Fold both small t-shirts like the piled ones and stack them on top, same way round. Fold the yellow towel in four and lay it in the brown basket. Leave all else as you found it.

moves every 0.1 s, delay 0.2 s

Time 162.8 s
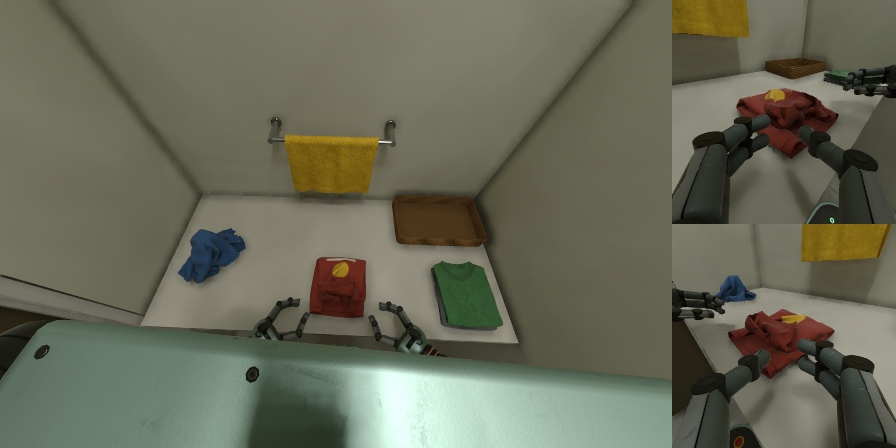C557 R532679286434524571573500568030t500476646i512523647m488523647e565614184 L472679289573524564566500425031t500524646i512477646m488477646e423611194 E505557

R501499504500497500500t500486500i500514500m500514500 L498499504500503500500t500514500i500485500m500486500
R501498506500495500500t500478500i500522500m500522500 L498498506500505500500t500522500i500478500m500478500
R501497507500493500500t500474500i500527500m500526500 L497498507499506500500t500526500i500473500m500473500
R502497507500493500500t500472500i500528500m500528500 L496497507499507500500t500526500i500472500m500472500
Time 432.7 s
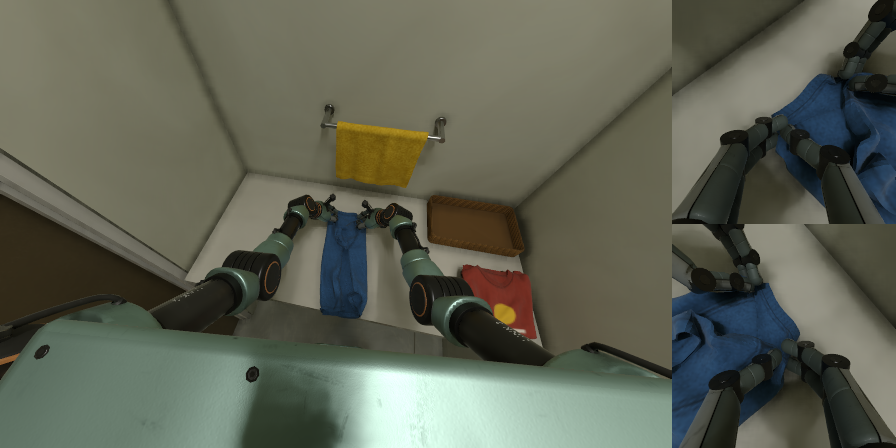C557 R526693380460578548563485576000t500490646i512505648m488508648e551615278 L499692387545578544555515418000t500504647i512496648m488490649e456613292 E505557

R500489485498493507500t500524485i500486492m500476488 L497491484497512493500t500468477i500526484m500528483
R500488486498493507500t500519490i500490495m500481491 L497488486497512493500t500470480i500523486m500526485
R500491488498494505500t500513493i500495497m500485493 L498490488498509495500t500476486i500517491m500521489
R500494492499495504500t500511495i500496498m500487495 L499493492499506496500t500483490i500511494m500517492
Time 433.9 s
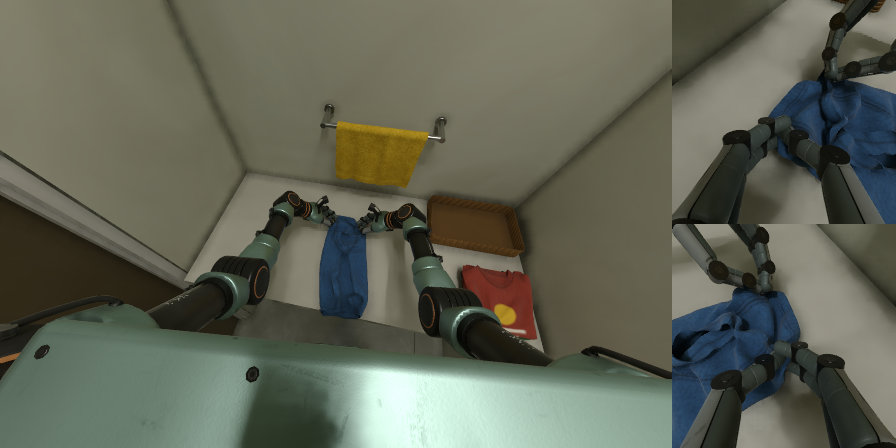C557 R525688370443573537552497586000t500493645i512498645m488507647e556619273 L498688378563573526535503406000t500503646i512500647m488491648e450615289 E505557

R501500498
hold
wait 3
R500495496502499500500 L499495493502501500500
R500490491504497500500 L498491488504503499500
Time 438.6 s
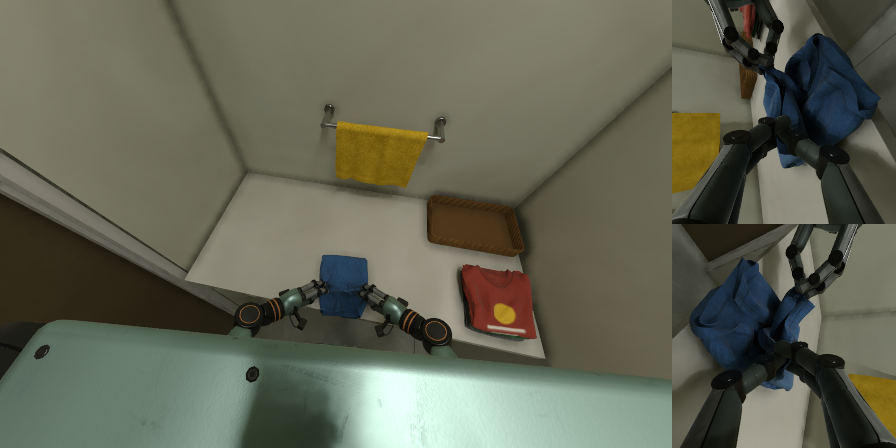C557 R521678301432543560475410537000t500494645i512498645m488507647e553621194 L489678304578543546468590469000t500502646i512500647m488491648e437621205 E505557

R501504494507497495500 L499503494508503503500
R501505492509496494500 L498504492510504505500
R500505491511495493500 L498505491511504505500
R501505491511495493500 L498506491512505505500
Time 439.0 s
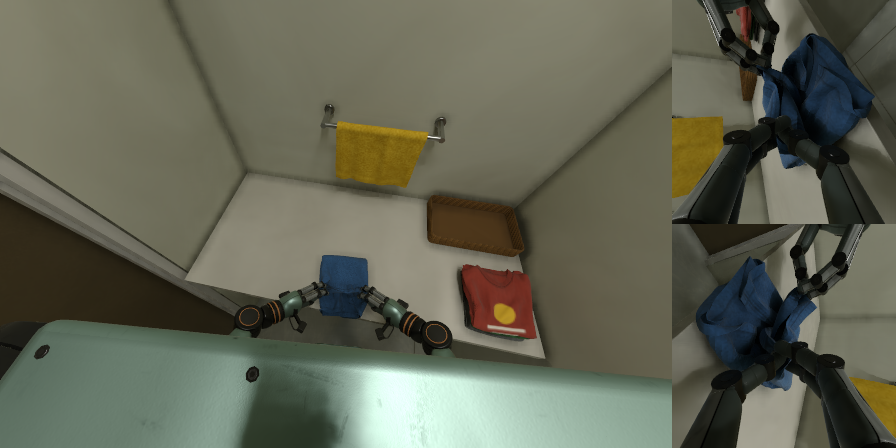C557 R521679300433542561470409530000t500494645i512498645m488507647e553620193 L489679303578542547465591476000t500502646i512500647m488491648e437620204 E505557

R501506491511496492500 L499506492512505505500
R501506492510496493500 L499506493512504505500
R500507493511496493500 L499507492512504505500
R500507493511496493500 L498507492511504505500
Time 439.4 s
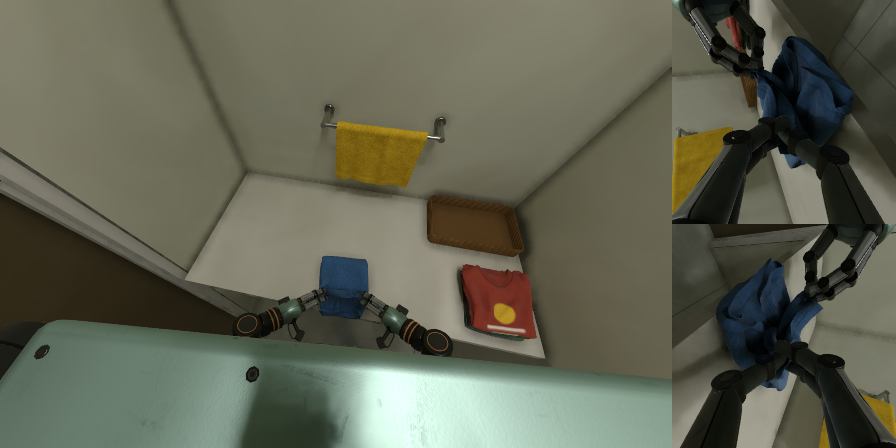C557 R521681296433540562459410514000t500494645i512498645m488507647e554619191 L488682299578540548458590494000t500502646i512500647m488491648e436619202 E505557

R500507493510496492500 L498507493511504506500
R501507493510496492500 L499507493511504506500
R501506494508496494500 L499506494509503505500
R500504496506497496500 L500504496506502503500
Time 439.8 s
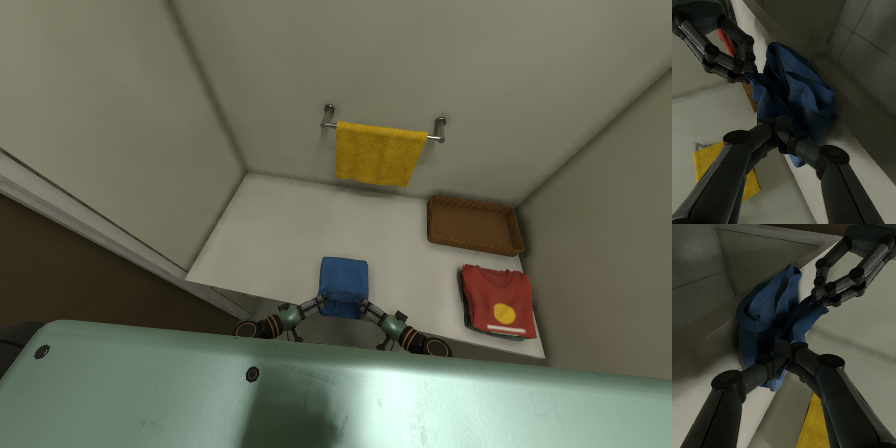C557 R521684293433538564449414498000t500494645i512498645m488507647e554619190 L488685296578537550451587511000t500502646i512500647m488491648e435619201 E505557

R500502498
L500500500501501500500
hold
hold
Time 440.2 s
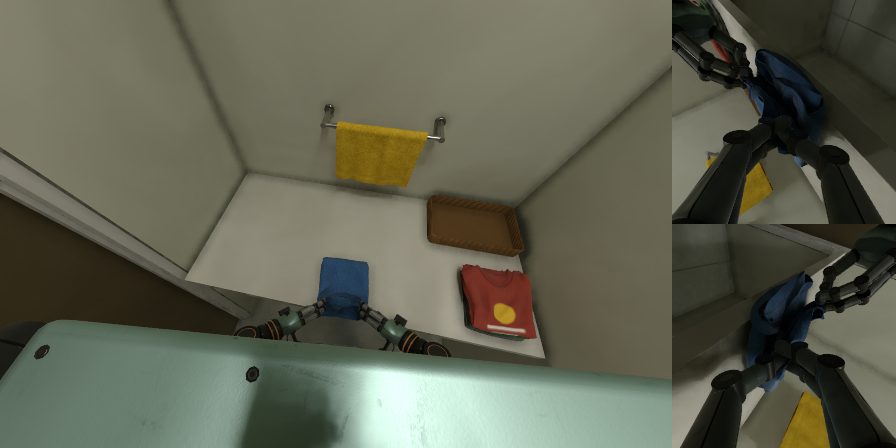C557 R521686291433536565444418488000t500494645i512498645m488507647e554619190 L488686294578536551448583521000t500502646i512500647m488491648e436618201 E505557

hold
hold
L500500500
R500500501 L500500501
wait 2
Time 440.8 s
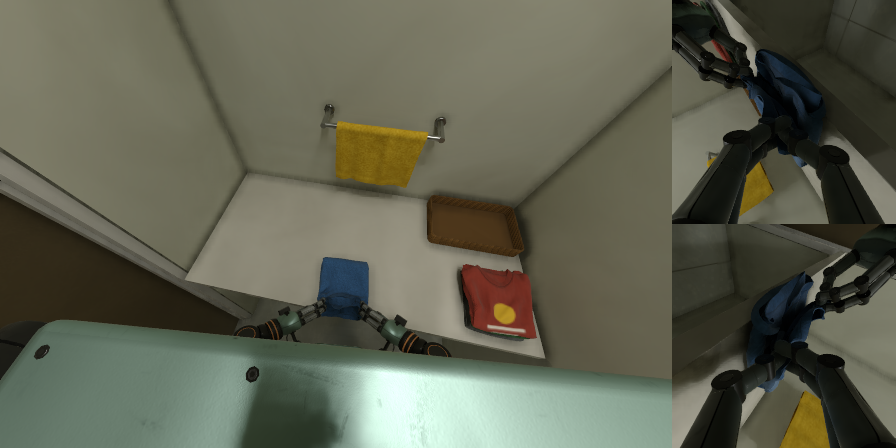C557 R521686291433536565444418488000t500494645i512498645m488507647e554619190 L488687295578536551448583522000t500502646i512500647m488491648e435618201 E505557

hold
R499498500t500509495i500497497m500490495 L500499499t500488493i500508495m500513494
Rt500499498i500508500m500500497 L501498499t500501497i500496498m500502496
R499497499t500487501i500520502m500511500 Lt500516499i500485499m500491498
R499497499t500483502i500518502m500515500 L502498500t500518500i500485500m500487499
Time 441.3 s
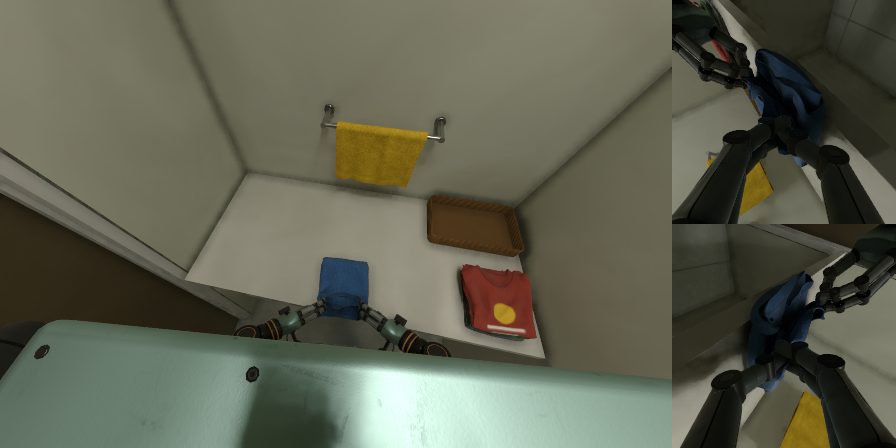C557 R521686292433536565444418488000t500494644i512498645m488507647e554619190 L488686295578536551448583522000t500502646i512499647m488491648e435619201 E505557

Rt500482502i500519502m500515500 L502497500t500522501i500482501m500485500
R498498500t500491501m500509500 L501497499t500511501i500488501m500491501
R498497500t500497500m500503500 L501497499m500497500
hold
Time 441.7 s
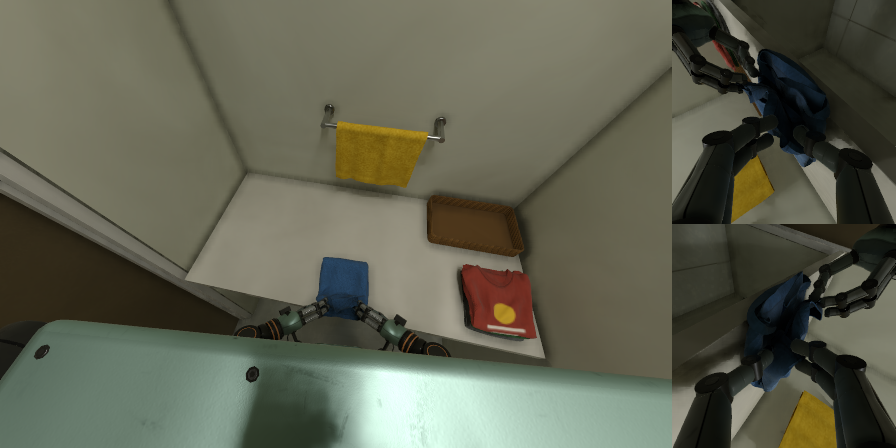C557 R521686291433536565444418488025t500477646i512518646m488521646e554618189 L488686294578536551448583522023t500522645i512483646m488479646e436618201 E505557

R499498500t500501500 L501498500t500499500
R499498500 L501498500
R501498498 L500498499
R503499497 L497499498
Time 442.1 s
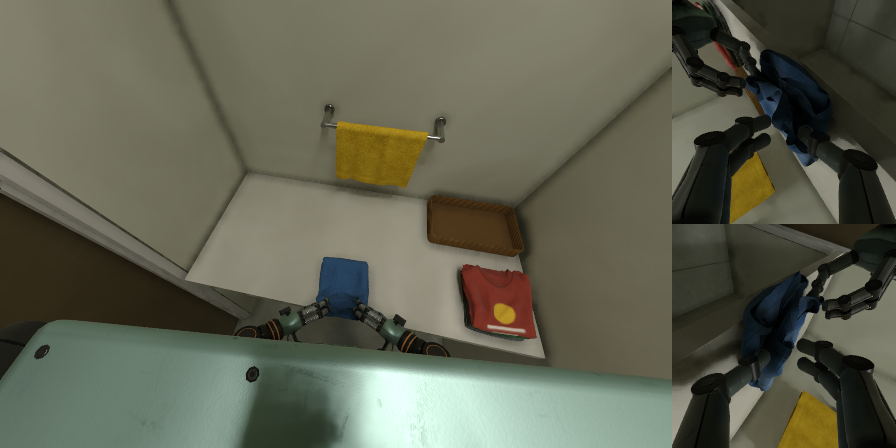C557 R520685291433536565444418488029t500476646i512522646m488522647e553618189 L489685294578536551448583522029t500524645i512478646m488478647e436618200 E505557

R505500495 L494500496
R506499494 L492499495
R508498493 L491498494
R510497491 L489498492
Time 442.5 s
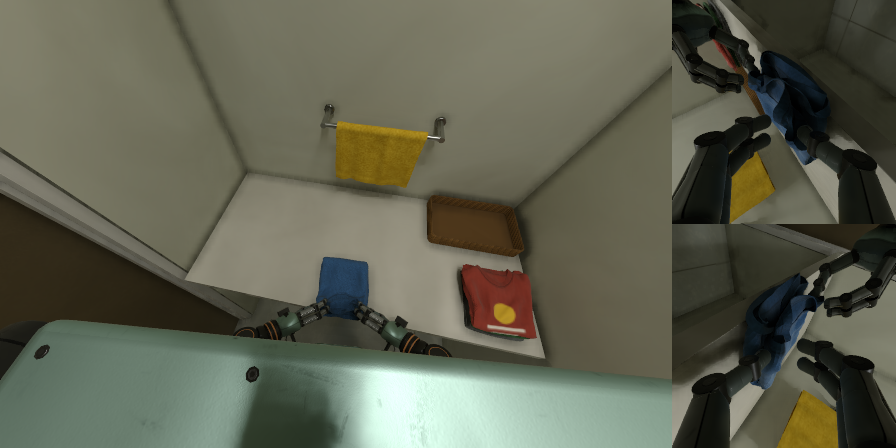C557 R521684290433536565444418488028t500477646i512522646m488522647e554617188 L487685293578536551448583522028t500523645i512478646m488478647e435617200 E505557

R511496489 L487496492
R511495489 L487494491
R512492489 L487492491
R510490491 L489491493
